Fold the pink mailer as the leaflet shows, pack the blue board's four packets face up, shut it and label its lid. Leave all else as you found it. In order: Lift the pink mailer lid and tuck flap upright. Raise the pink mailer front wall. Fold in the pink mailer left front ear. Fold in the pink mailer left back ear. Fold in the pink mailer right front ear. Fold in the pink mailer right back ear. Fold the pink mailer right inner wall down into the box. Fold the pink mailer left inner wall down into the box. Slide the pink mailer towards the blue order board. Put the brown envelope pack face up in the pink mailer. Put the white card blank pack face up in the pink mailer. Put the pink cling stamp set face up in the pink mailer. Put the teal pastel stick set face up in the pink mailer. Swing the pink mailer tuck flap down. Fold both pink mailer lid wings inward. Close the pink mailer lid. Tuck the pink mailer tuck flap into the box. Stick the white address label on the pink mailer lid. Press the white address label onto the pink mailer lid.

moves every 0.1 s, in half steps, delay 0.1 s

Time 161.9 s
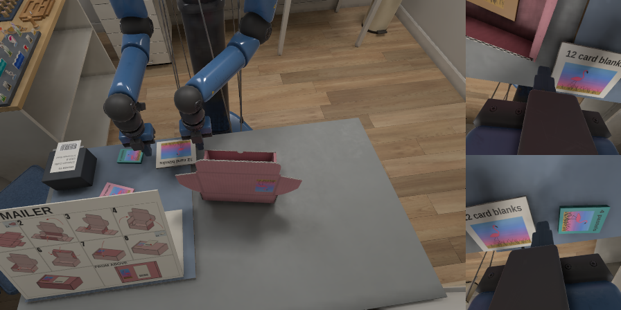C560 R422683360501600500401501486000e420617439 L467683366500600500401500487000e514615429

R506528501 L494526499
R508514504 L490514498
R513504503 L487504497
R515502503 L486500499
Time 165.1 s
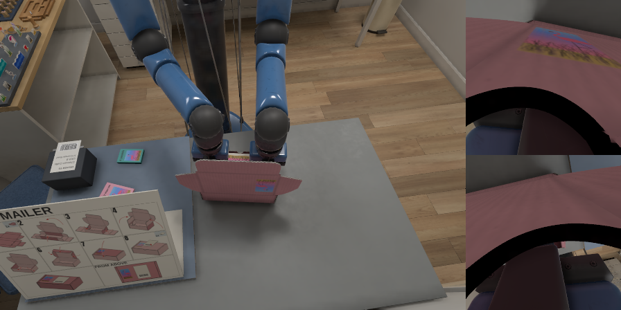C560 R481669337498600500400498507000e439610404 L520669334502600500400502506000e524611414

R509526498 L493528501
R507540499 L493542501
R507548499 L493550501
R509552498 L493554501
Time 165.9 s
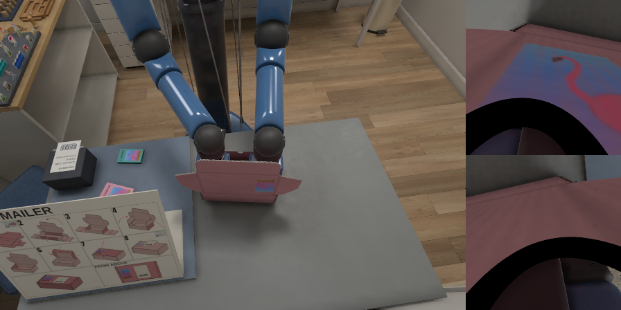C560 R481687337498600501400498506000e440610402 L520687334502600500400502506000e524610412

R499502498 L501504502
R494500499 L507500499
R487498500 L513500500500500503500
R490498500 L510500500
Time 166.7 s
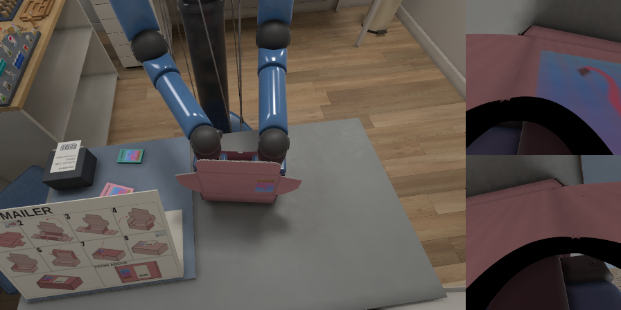C560 R479687337500600500400500506000e438610403 L522687334500600500400500507000e525610411

R501428502 L498426501
R497422503500496500540 L500422503
R476438499492482499540 L513442503
R451464497483464501540 L527470501
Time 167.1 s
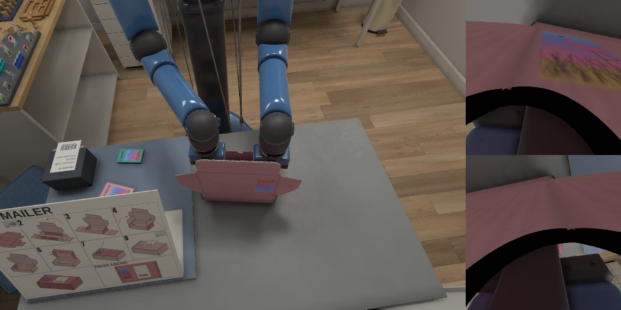C560 R478672337500600498400500503000e437611405 L522672334500600499400500507000e525611414

R428480495481454503540 L535486502
R411486490483452504540 L541492505500498500500
R400492486485452507540 L546498506
R394498484488452507540 L546502506
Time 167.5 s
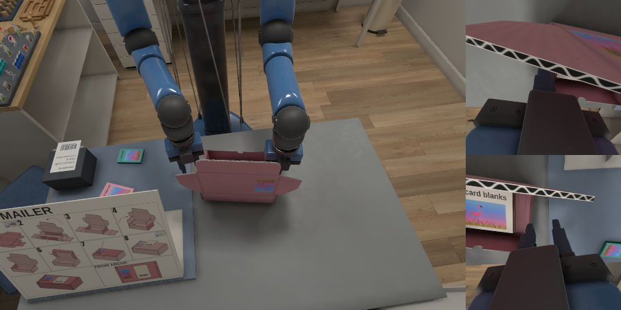C560 R461667335501599485405497469039e428615415 L530669335500600500400500506000e528611415

R389506483491452508540 L548506507
R388510481495454509530 L549508506
R388514478498454510500 L549508506
R390518477502456512500 L548508507
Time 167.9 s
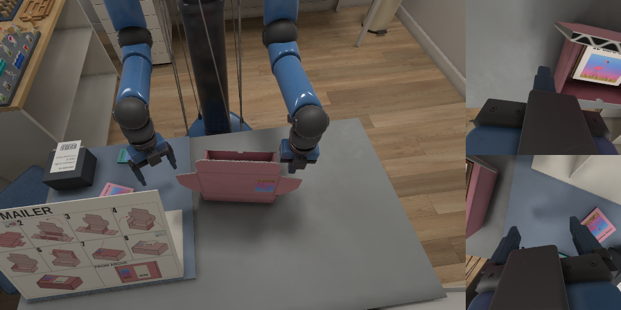C560 R436668332502598480423489437091e422617422 L541670336500600500400500506000e531612415

R390522477506456511500 L548508507
R393526474510454509500 L548508507
R404528475513454510500 L545504507
R418526480518458509500 L539502506
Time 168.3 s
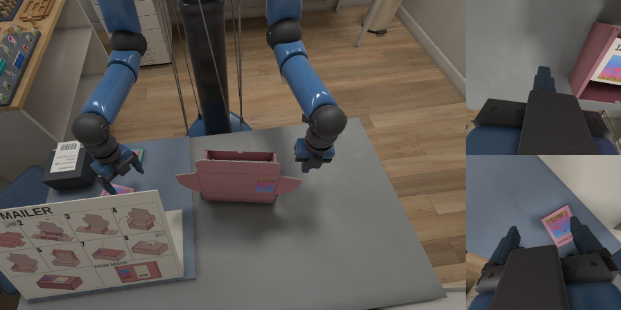C560 R412674327502599487450489414091e419616416 L552672338500600500400500506000e534611415

R439522483518464506500 L532498507
R459518488517470504500 L525496505
R479510494510482502500 L514496504
hold
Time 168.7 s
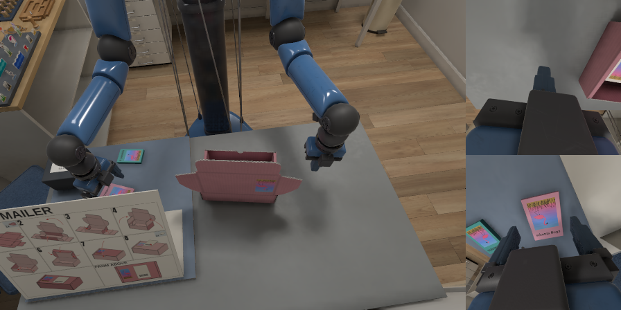C560 R400678323500600500474500403091e414612403 L558672339500600500400500506000e536611415

hold
L500500500500502500500
L500500500
hold
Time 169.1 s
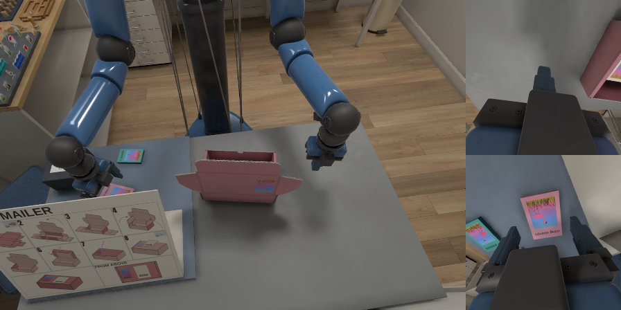C560 R400678323500600500475500403091e414611402 L559672339500600500400500507000e536611415

R500504500
R500520500
R500538500
R501542502500498500500
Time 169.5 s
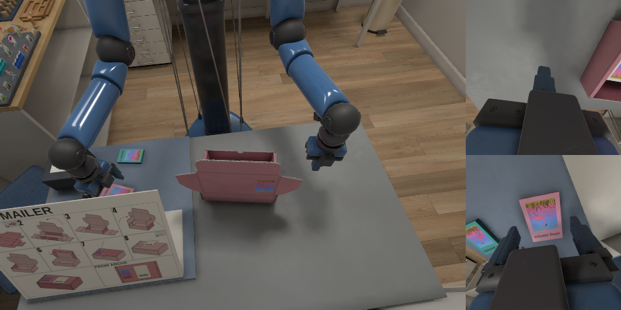C560 R400682323500600500475500403091e414611402 L559671339500600500400500507000e536611415

R500534500
R500520500500500500500
R500510500500500500476
R500504500500500500500
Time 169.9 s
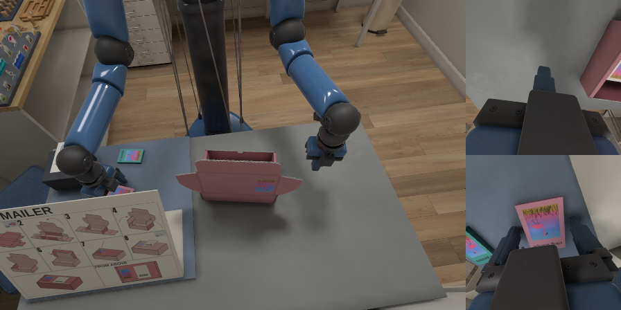C560 R400688323500600500475500403091e414611400 L559672339500600500400500507000e536611415

hold
hold
hold
hold
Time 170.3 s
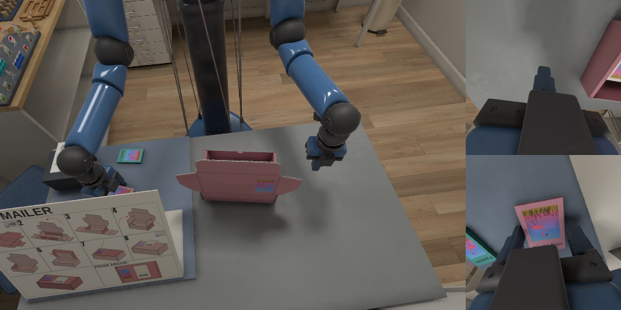C560 R400689323500600500475500403070e414611400 L559671339500600500400500507000e536611415

R500498503
R500486503
R503470500500504500500
R514458504500518500500
